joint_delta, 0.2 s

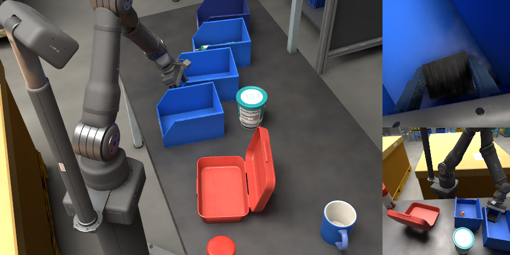R joints 9 38 105 -45 41 -63, 463 -178 20, 0 -47 -88, -100 0 0, 62. Camera -906 -539 1311, 67 17 -73, 19 -98 -6

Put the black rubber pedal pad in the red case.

R503471489533534468489
